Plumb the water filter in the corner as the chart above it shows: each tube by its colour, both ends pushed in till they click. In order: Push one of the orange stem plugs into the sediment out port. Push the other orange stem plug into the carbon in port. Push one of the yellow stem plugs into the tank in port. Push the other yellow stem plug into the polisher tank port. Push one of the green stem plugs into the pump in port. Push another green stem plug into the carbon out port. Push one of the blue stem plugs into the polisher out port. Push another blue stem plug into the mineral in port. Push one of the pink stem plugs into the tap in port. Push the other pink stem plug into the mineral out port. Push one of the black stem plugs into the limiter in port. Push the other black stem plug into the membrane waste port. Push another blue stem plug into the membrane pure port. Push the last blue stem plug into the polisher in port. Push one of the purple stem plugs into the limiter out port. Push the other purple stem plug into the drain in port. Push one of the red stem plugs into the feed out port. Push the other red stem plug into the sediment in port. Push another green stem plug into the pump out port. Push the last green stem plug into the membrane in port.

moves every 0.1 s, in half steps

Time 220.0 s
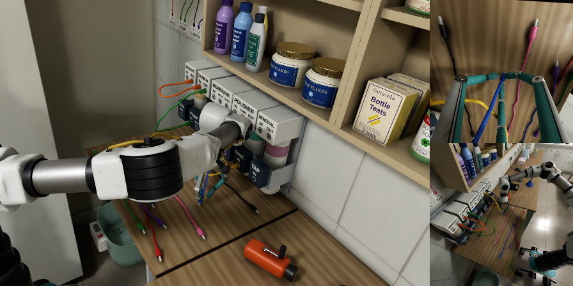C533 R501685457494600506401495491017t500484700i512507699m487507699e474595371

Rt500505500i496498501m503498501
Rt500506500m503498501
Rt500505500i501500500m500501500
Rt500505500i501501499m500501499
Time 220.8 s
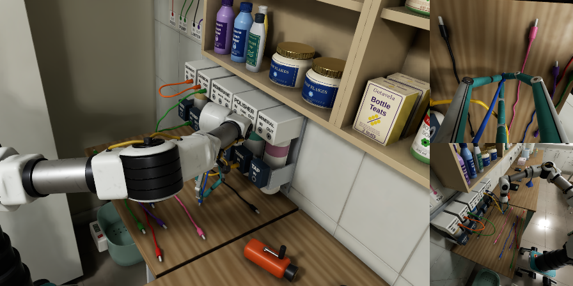C533 R501685457494600506401495491006t500495699i510505699m489506700e474595371

Ri490495496m511494496
Rt500507497i490495496
Rt500508497i489495496m512494495
Rt500509497i488494496m513493495
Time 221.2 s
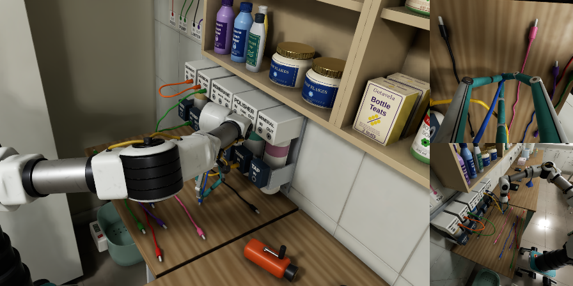C533 R501685457494600506401495491004t500496699i509504699m490505699e474595371

Rt500510496i486493494m515492494
Rt500511496i485492494m516491494
Rt500511495i484492493m517490493
R496486500t500512495i482491492m519490492
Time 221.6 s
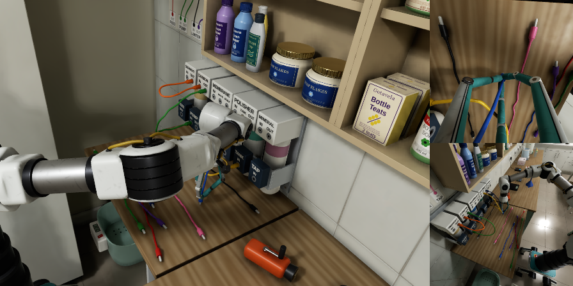C533 R501685457494600506401495491003t500497699i508504699m490505699e474595371

R491464495
R479434488t500512495
R463408476
R451390469
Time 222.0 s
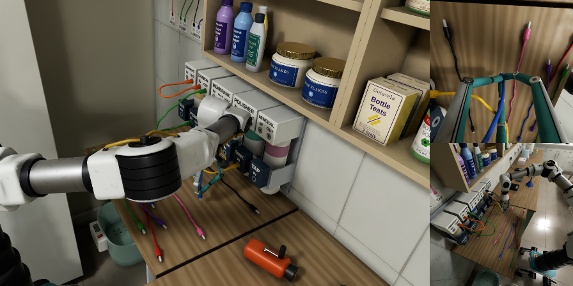C533 R499678456494600506401495491003t500498698i509504699m490505699e473592368

R445380464501498498500t500513495i479489491m521488491e474454448
R450386467504490493500t500515494i477488489m524487489e472456445
R461400471511480485500t500517492i474487487m526485487
R474420478515472478500
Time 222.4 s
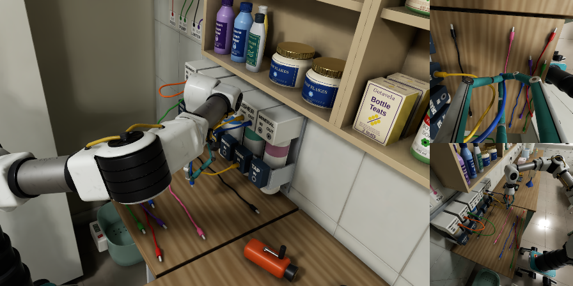C533 R492660451498600509401499487002t500498698i509503699m490505699e468585359

R483434481518466473500t500511496i482491492m519490492
R489440487519464472500
R494444490518464469500
R498446492516464468500
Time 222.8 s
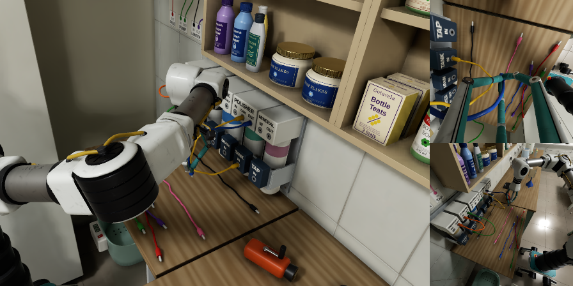C533 R491650449510598519406516469002t500498698i509503699m490505699e464584348

R501450494515464467500
R501452494516464465500
R503452495514466464500
R502454492512466463500
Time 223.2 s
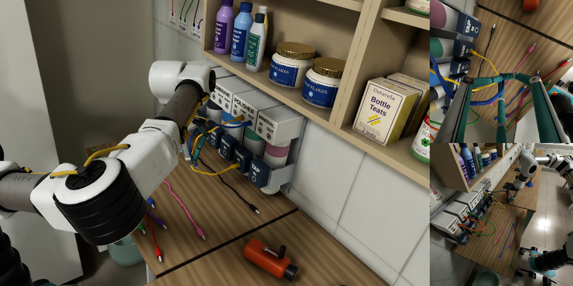C533 R493643448523592530419535454002t500498698i509503699m490505699e461586340

R503454495510468462500
R503458495510468459500
R505460496510470459500e475520451
R506462497508470458500e476524449
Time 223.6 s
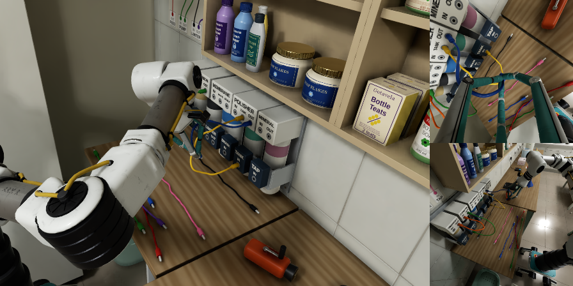C533 R495636448536584540437554444002t500498698i509503699m490505699e458589332

R508466498506470457500
R512470500504472456500
R515472502504472456500
R517476503504474454500
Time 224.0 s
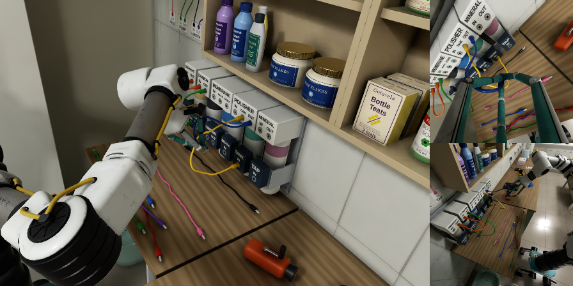C533 R498630448547573549461567437002t500498698i509503699m490505699e455593326

R521478503502476453500
R525482505502478453500
R528486507500478452500
R531490511499480453500
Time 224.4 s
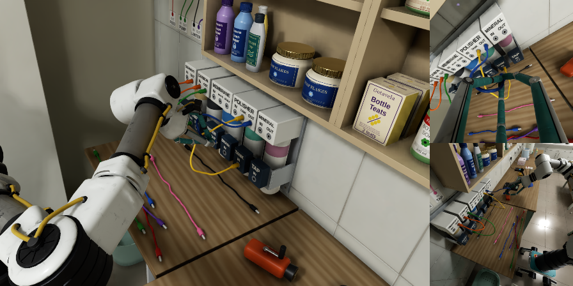C533 R502627449557559556488574434002t500498698i509503699m490505699e453598322

R533492510498482451500
R536494514498482451500
R538496515497484450500
R537498517496486451500
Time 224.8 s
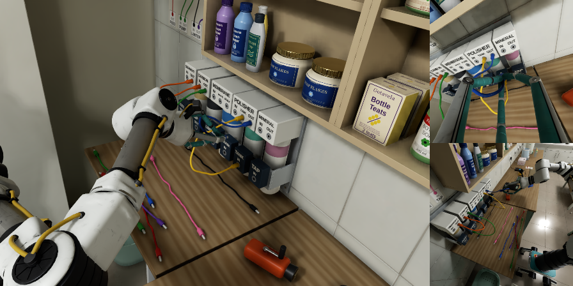C533 R509625451565544562514573433002t500498698i509503699m490505699e452602319

R534500517495488456500
R532502516495492460500
R529504517496494463500
R529506517498494464500e504506505
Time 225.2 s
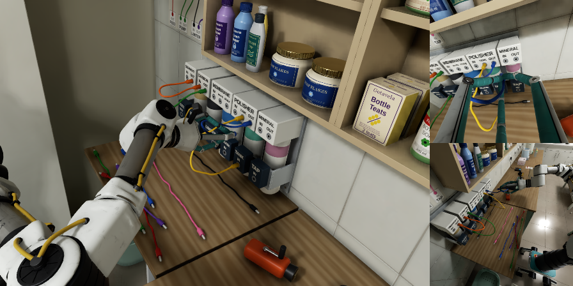C533 R516625454570530564534566432002t500498698i509503699m490505699e452604319

R529506521497494466500
R533508523497496466500
R536510525496498467500
R539512529495498472500
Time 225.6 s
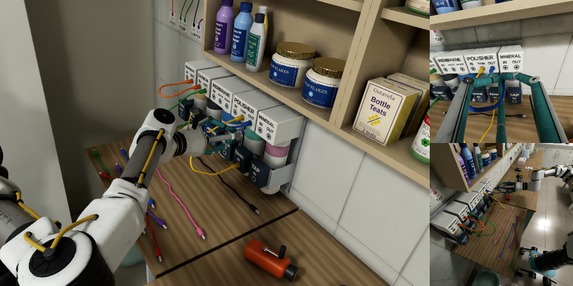C533 R521625457573518566547557432002t500498698i509503699m490505699e454603322

R544510532
R539508529
R526504522500500496500
R514502512
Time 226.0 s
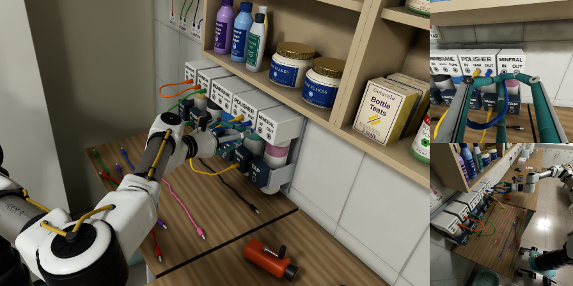C533 R528627462574514566551552432002t500498698i509503699m490506699e458602327

hold
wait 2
R496496502
hold
hold
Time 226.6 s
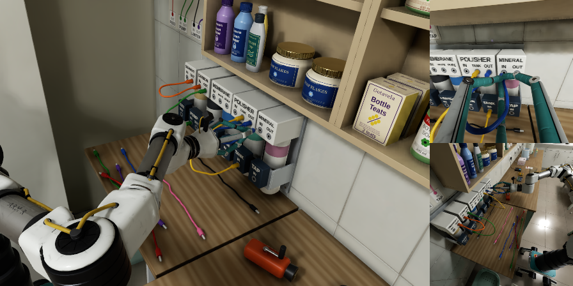C533 R529627462574513566552552432002t500498698i509503699m490506699e459603328

hold
R494498503499512502500e510488519
R492498507497524501500
R489498512497536501500
R488500516497542498500t500512495i480491491m520489491
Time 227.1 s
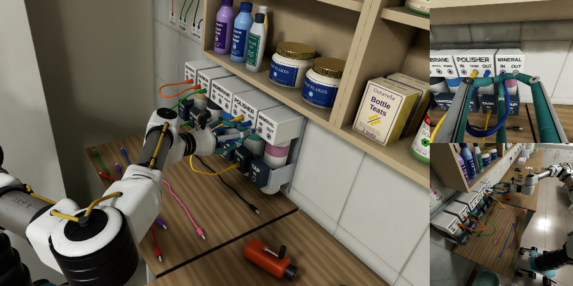C533 R529627463580514559545552427002t500498698i509503699m490506699e461600333

R487500515497540498500e539462589
R489498512498534499500t500513494i478490490m522487490
R492498507498524499500t500512495i478488490m520488491
Rt500513494i477488489m521487489
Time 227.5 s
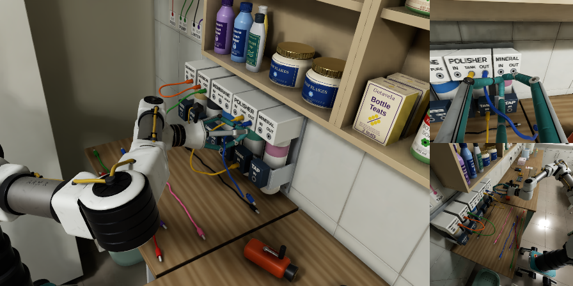C533 R528628464589514543531550419000t500501696i507503698m494504698e467594346

Rt500498503i497499501m502499501
Rm502499501
Rt500500502i496499500
Rt500503500i493497499m506497499
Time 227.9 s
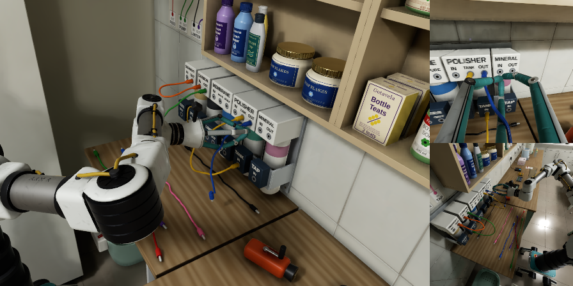C533 R528628463591514540528550418000t500499699i508503701m492504700e468593348

hold
Ri492497499m507496499
Ri491496498m508496499
hold
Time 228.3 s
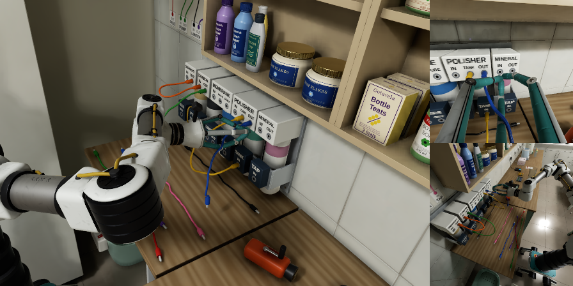C533 R528628463591514540528550418000t500499700i508503702m492504702e468594348

Rt500505498i490495496m509495496
Rt500513495i480490491m519490491
Rt500520491i470484485m528484485
Rt500518491i472485485m527485485
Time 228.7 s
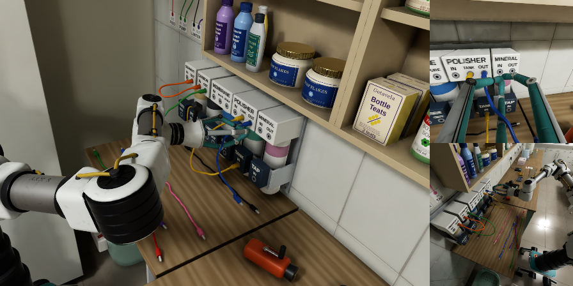C533 R529628463591514540528550418000t500501699i507503702m494504701e468593348

Rt500501497i488494492m511493492
Rt500478500i510507497m490505497
Rt500471501i520513498m479512499
Rt500473502i519513501m478514501
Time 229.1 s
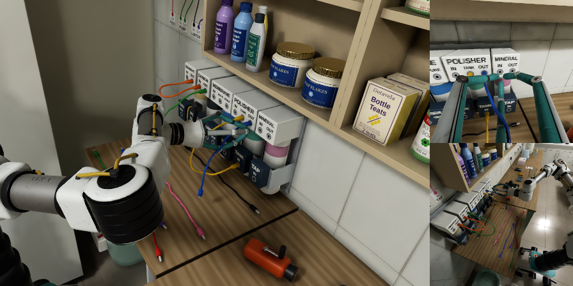C533 R528628463591514540528550418024t500481699i515509699m484508699e468593348

Rm482511501
Rm490507500
Ri501501500m498502500
Rm504498500
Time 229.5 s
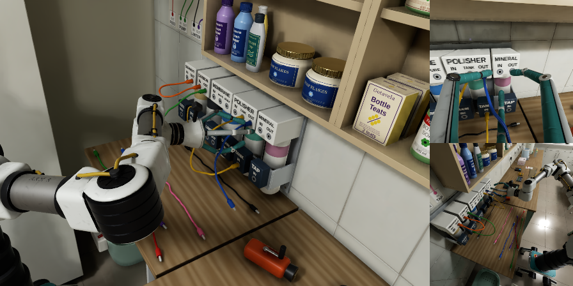C533 R528628463591514540528550418054t500469699i527515700m467519699e468593348

Rm506497500
hold
Rm502499500
Rm501499500
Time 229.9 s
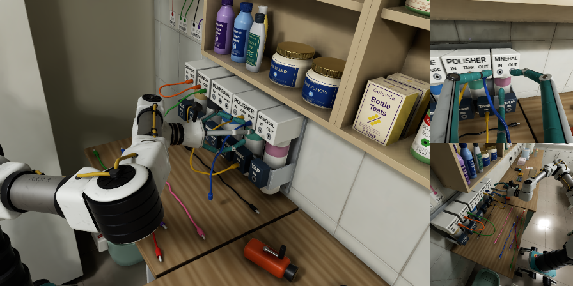C533 R528628463591514540528550418051t500469699i527516700m472516699e468593348

hold
hold
hold
R475494490
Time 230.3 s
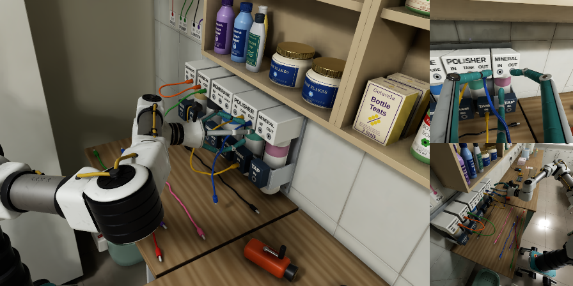C533 R528628463591514540528550418050t500469699i527516700m472516699e468593348

R455492481
R436492470498500503500
R430494465496498507500
R433496464494498515500e478494455
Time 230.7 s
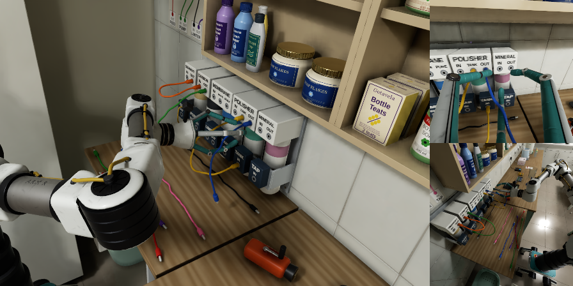C533 R521627460590516540528550418050t500469699i527516700m473515699e466594344

R440498463491498520500
R447500467490496525500
R452502470488496528500
R458502473488496528500m500501500
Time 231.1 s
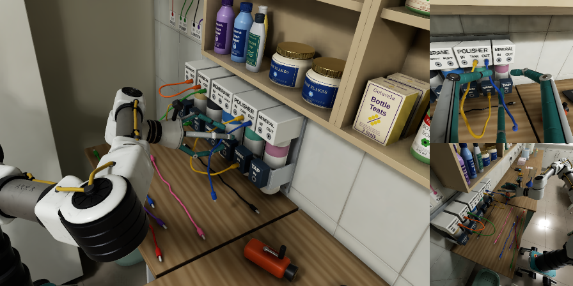C533 R512629454587528541524549416050t500469699i527516700m473515699e462592338

R459502474487496527500
R461500475487496527500
R463500476487496527500m501501500
R466500476488496528500
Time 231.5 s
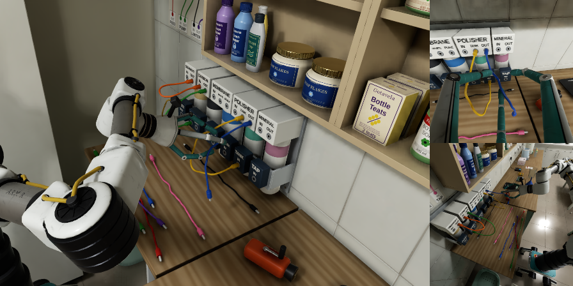C533 R506630450581543540518546413050t500469699i527516700m473516699e460592333

R465500477488496528500
R465500477488496528500
R465500477488496528500
R466502478488496528500m499500500e487502479
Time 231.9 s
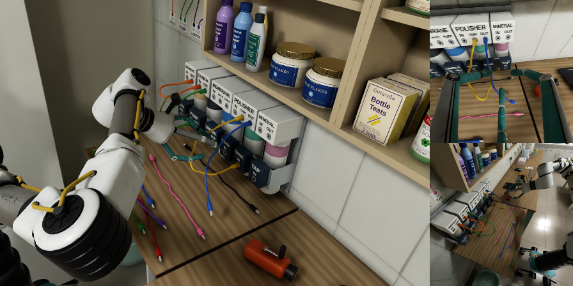C533 R501632446572557538513543411050t500469699i527516700m473516699e458592330

R465502477488496528500m499499500
R464502475488496528500
R462504474487496527500
R462504474487496527500
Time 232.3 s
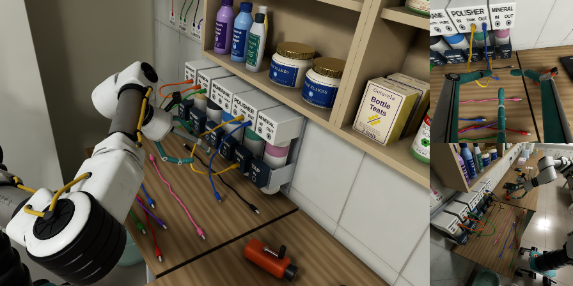C533 R495633442562570536509539409050t500469699i527516700m473515699e456592328

R460504473487496527500
R460504473489496524500
R466504476491498520500
R473502482494498515500
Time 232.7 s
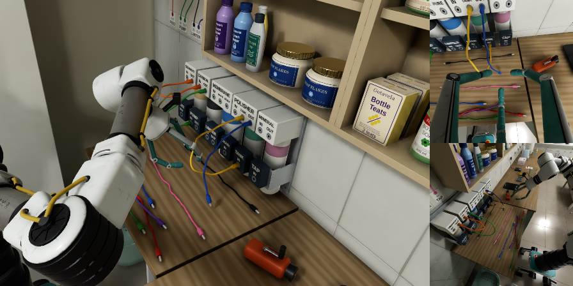C533 R488635437551579532506535406050t500469699i527516700m473515699e455593327

R481500489
R487500495
hold
hold
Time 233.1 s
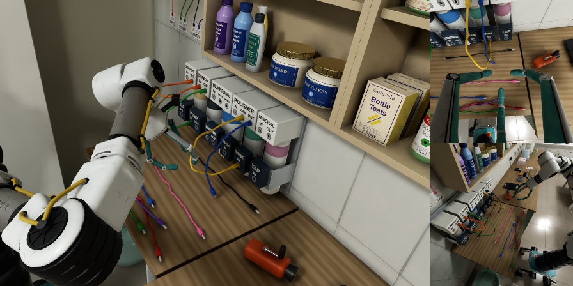C533 R486636436548582531505533406050t500469699i527516700m473515699e455593327

hold
hold
hold
hold
